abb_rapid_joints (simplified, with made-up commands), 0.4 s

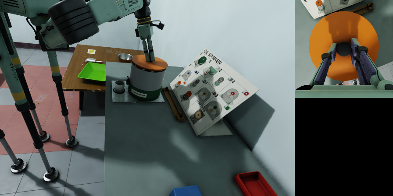R joints 51 113 -67 121 -81 95 78, 658 89 218, 37 -8 -93, -6 -100 6, 32. Torso joints 582. Base. Camera 679 -647 505, 1 80 -59, 98 12 17
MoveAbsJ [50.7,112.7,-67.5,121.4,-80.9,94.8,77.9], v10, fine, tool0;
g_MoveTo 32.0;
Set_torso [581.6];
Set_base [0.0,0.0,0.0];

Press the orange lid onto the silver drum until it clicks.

MoveAbsJ [49.9,109.4,-66.4,122.2,-82.9,96.5,78.8], v40, fine, tool0;
g_MoveTo 21.3;
Set_base [0.1,-0.1,0.0];
